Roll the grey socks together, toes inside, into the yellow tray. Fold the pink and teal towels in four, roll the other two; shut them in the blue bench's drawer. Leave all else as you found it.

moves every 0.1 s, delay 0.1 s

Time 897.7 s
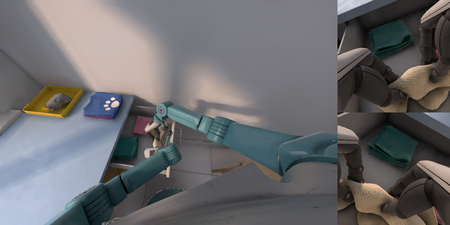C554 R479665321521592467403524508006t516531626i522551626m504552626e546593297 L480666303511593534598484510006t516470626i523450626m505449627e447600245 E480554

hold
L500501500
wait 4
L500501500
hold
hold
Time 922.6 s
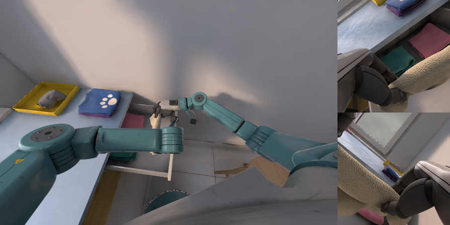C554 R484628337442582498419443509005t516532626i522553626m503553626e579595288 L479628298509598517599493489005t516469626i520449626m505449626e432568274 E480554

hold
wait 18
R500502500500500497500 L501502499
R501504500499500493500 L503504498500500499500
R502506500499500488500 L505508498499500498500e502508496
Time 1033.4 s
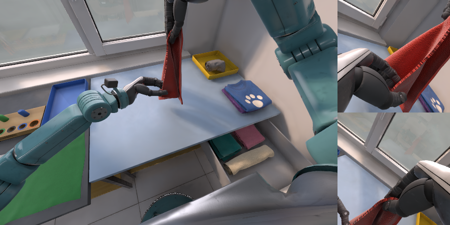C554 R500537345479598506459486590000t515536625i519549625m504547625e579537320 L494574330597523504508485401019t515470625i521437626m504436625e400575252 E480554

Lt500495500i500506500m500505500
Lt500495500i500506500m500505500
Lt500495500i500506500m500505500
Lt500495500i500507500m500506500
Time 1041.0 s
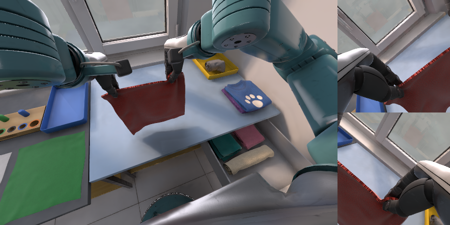C554 R500557324483598505460489591000t515536625i519549625m504547625e583542318 L461557309505599512529510405000t513462625i521448626m504450625e395525264 E480554

R499528506489501505500 L498529505492499499500
R497528511492500504500 L496528510494500499500
R495525516494500502500 L493525516496500499500
R493523520496500500500 L492522520497500499500
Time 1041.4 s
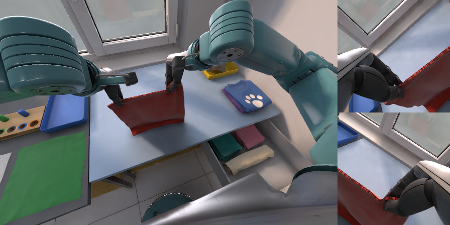C554 R499568325476597491462499592000t515536625i519549625m504547625e588550315 L461568310506600502530500405000t513462625i521448626m504450625e395530264 E480554

R492521522497500499500 L492521521497500499500
R492521522497500499500 L492520522497500499500
R492520523 L492519522498500499500
R491519523499500499500 L491519523499500499500
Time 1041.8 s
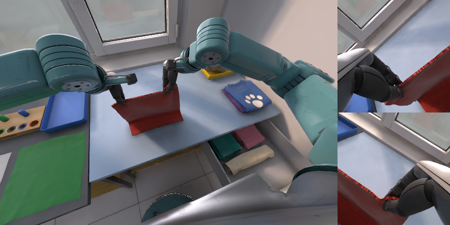C554 R496577333477596485462505592000t515536625i519549625m504547625e586554314 L458578319508600497530494405000t513462625i521448626m504450625e396536264 E480554

R491520522498500499500 L491519523499500499500
R492520523 L491519522498500499500
R492519523499500500500 L492519522
R492519523499500499500e489503503 L492519523499500500500
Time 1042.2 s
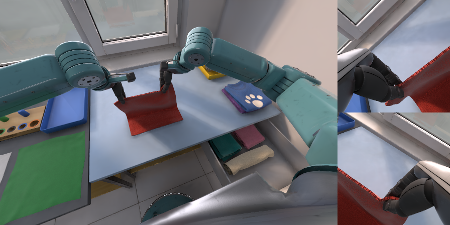C554 R492585343478596482462508592000t515536625i519549625m504547625e582557315 L454586328509599493530491405000t513462625i521448626m504450625e397540265 E480554

R492520523499500499500 L491519523
R492519523 L492519523500500500500
R492520522 L492519522
R491520522 L491519522
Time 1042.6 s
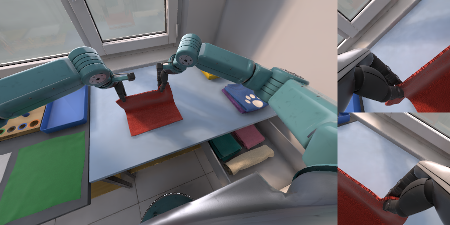C554 R489594352479596480462510592000t515536625i519549625m504547625e577559316 L451594338509599492530489405000t513462625i521448626m504450625e400544267 E480554

R492519522 L492519522
R492519522 L492519522
R494516518 L494515518
R495511513 L495511513
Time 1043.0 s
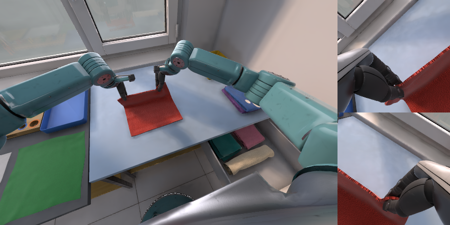C554 R486601360479596480462510592000t515536625i519549625m504547625e571562316 L448601346509599492530489405000t513462625i521448626m504450625e405548269 E480554

R497505507 L497505507
L499501503500500500500
hold
hold
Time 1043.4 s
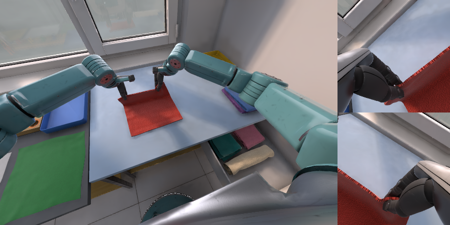C554 R484605365479596481462510592000t515536625i519549625m504547625e568563316 L446605350509599492530489405000t513462625i521448626m504450625e407550270 E480554

hold
hold
R500502502503500501500 L499502500504500501500
R499504503507500503500 L499504501508499502500
R499506504512499504500 L499506502512498504500e494504495
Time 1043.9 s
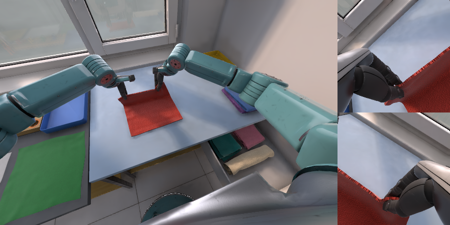C554 R484605365478596482462508592000t515536625i519549625m504547625e568563316 L446605350509599494530491405000t513462625i521448626m504450625e406550270 E480554

R499507505515499505500 L499507502515497505500
R500507503517499505500 L500507500517498506500
R500507500518500506500 L500507497517499506500
R500506498518501506500e513516488 L500506496517500506500
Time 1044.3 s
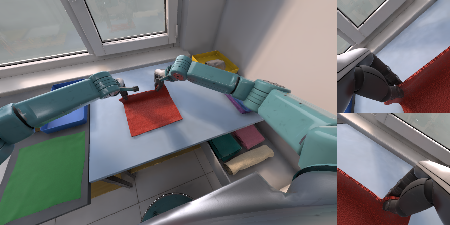C554 R483608368472596502461487591000t515536625i519549625m504547625e573568313 L445608352502599514533513407000t513462625i521448626m504450625e404553267 E480554

R501505497517501506500e511517486 L501506496517500506500
R501505497517500506500e509521483 L501506496517500506500
R502506497518500505500e507524480 L502506495517500506500
R502507495518501505500e505526478 L502507494517500506500
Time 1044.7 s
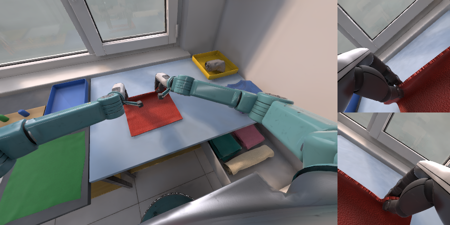C554 R483610367465591523463464586000t515536625i519549625m504547625e578576307 L445610351494593535532535412000t513462625i521448626m504450625e402560263 E480554

R502507494518502506500 L503507493517500506500
R503507493518502506500 L503507491518500506500e505518493
R503507491517502504500 L504508490517500506500
R503507491514502503500 L503508491513500505500
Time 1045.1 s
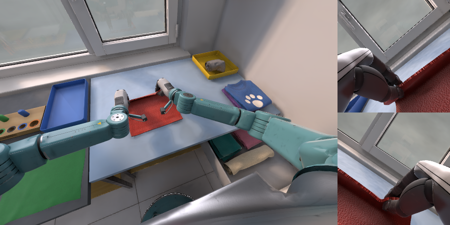C554 R484612366458577548469438572000t515536625i519550625m504547625e579587296 L446612349486579560527561426000t513462625i521448626m503449625e403568260 E480554

R502507492510502502500 L503506492509500504500
R502504496506502501500 L502503495505500502500
R501501499
hold
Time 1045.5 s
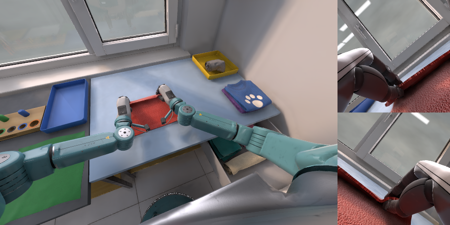C554 R485614363457567560473427563000t515537625i519550625m504547625e578594287 L448615346482568571523573435000t513462625i521448626m503449625e405573258 E480554

hold
hold
R500498500494501497500t502519493 L499498500494500498500m501506497
R500497499488501493500t501512496i501494498m500501499 L499497499487500495500t503487495i500508496m501501498
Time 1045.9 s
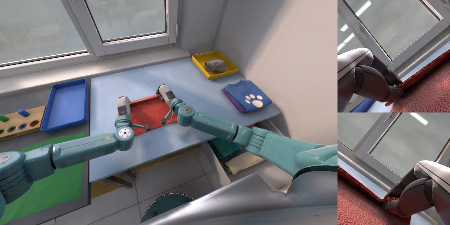C554 R485614363457567560473427562000t515537625i519550625m504547625e578595287 L448615346482568571523573435000t513462625i521448626m503449625e405573258 E480554

R501497498485501491500t501500498i502509501m500511500 L500496498484500494500t502501498i500493500m500492499e491485504
R501498498484501491500t500492499i501516501m500516500 L501498498483500494500t502510499i500488499m500485500e493484506
R501499497484501491500t500490500i500517500m500513500 L501499498483500495500t501512499i499484500m500486500
R500500497484501491500i500509498m500510501 L501499498483500494500t500511500i500490499
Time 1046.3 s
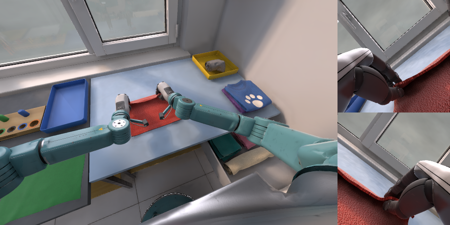C554 R485614362466582547468443576006t515535624i521556627m504557625e579588295 L448614345488583555528556422006t515463624i521442626m504442625e402568259 E480554

R500501498484501491500i500505499 L501500498484500494500t500505500i500496500m500497500
R499501499485501491500t500499500e490483519 L501500499484500494500i500501500
R499501499485501491500m500501500 L501502500483500494500
R499501500485500491500 L500502501483501494500t500499500
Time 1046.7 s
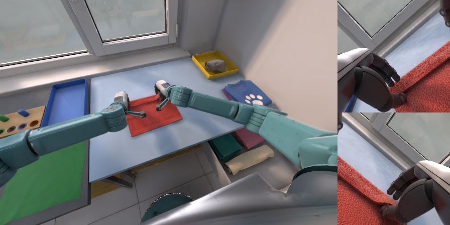C554 R486615360478594527463466587024t515527625i521566625m504566626e576581303 L448615343495594533532533411025t515473624i521433625m504433625e401563261 E480554

R499503502484500491500 L499502502483501494500e503486508
R499502502485500493500 L499501502485500495500
R499500501490500496500 L500501501491500497500
hold
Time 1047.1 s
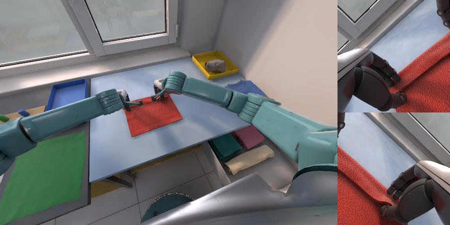C554 R486616360490599506460491591024t515527624i521566626m504567625e569576309 L448616343503599510533508406024t515473624i521434626m504433625e402558265 E480554

hold
L500500500
Lm500501501
hold
R501500499
R503498498499500499500
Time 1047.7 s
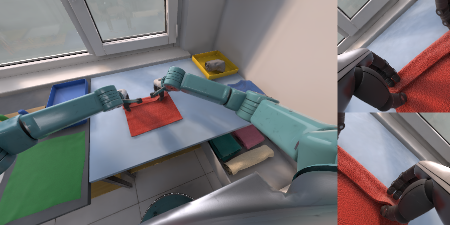C554 R486616360492600502460494592024t515527624i521566626m504567625e568575310 L448616343504600507533506406024t515473624i521434626m504434626e403558265 E480554

R504494498497500497500
R503490499492500495500 Lm501500499
R502489502489500494500
R500491508488500494500
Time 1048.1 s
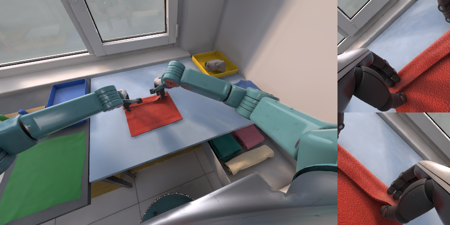C554 R487613359497600495460504592024t515527624i521566626m504567625e567573311 L448616343504600508533506406024t515473624i521434626m504434625e403558265 E480554

R498493512489500495500
R497496515490500496500
R497500515492500497500 Lm499500500
R497504514493500497500
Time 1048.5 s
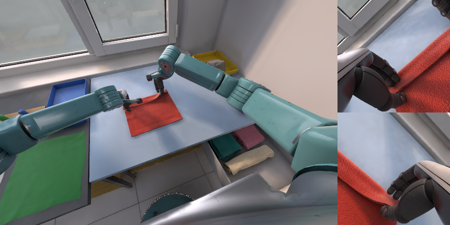C554 R487611363503598481461519590024t515527624i521566626m504567625e559568315 L448616343504600507533506406024t515473624i521434626m505434625e403558265 E480554

R498508510498500499500
R500512504505500502500
R501512500509500504500
R501510498509500504500 Lm500500501
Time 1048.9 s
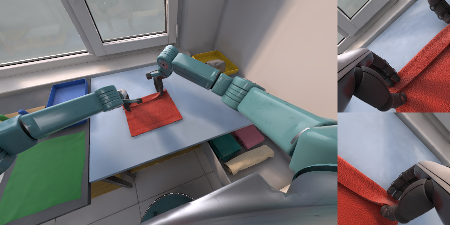C554 R487614367503598479461520590024t515527624i521566626m504567625e555567316 L448616343504600507533506406024t515473624i521434626m504434625e403558265 E480554

R501507498507500503500
hold
hold
hold
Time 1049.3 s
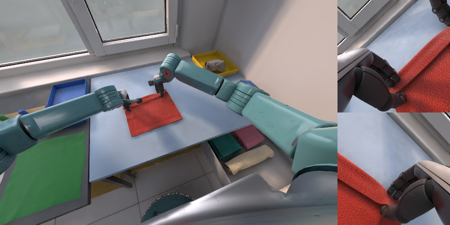C554 R487616366500599487460511591024t515527624i521566626m504566625e560571314 L448616343504600508533506406024t515473624i521434626m504434626e403558265 E480554

Rt500503500i500497500m500498500 Lm500499500
Rt500505500i500495500m500496500
R500501499t500505500i500494500m500496500
Rt500505500i500494500m500496501
Rt500505500i500494500m500496501 Lm501499500
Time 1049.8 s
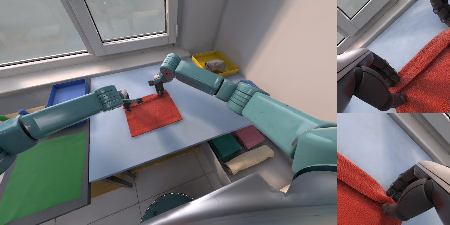C554 R487616366500599487460512591015t515531624i521561626m504562625e560571314 L448616343504600507533506406024t515473624i521434626m504434626e403558265 E480554

Rt500505500i500494500m500496500
Rt500505500i500494500m500495500
Rt500505500i500493500m500495500
Rt500506500i500493499m500495500
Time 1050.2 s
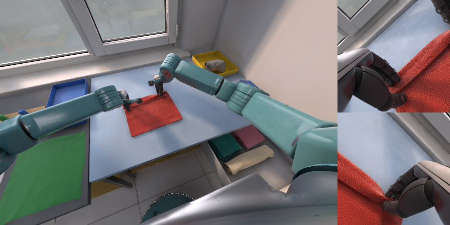C554 R487616366500599487460512591004t515536625i521555626m504556625e560571314 L448616343504600507533506406024t515473624i521434626m505433625e403558265 E480554

Rt500507499i500492498m500495500 Lm499500500
Rt500506499m500495500
Rt500504499i500496499m500494500
Rt500507498i499496499m500498499
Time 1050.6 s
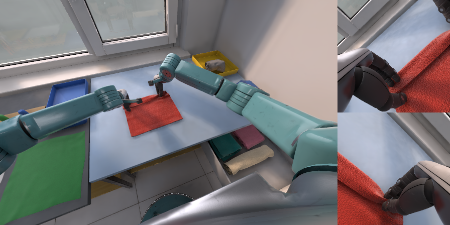C554 R487616366500599487460512591001t515536626i522552626m504552626e560571314 L448616343504600508533506406024t515473624i521434626m504433625e403558265 E480554

Rt500513496i499492497m500497498
Rt501519494i498489496m500496497 Lm500501500
Rt501522493i498486495m501494497
R501501500t501521493
R501501499
hold
